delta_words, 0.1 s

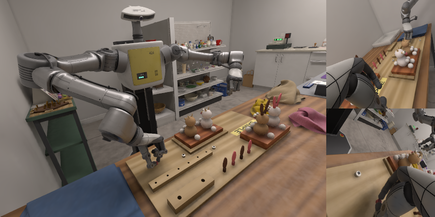R -60 406 442, 23 96 -18, 56 3 83, 1, tips 18 38 122, 19 63 124, 7 47 76, -11 44 68. L 337 296 810, -21 97 -15, 18 18 97, 9, tips 17 -33 122, 18 -69 124, 7 -47 80, -11 -43 71. Base. Camera 441, -4 39 92, 100 9 0

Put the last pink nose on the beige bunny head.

R right 2 up 4 away 19 tipnear 5 ccw 8 tipleft 1 close 1t500502499i500499500m500500500r500500500 L right 0 close 1t499500500i500500500m500500500r500500499 B500500500
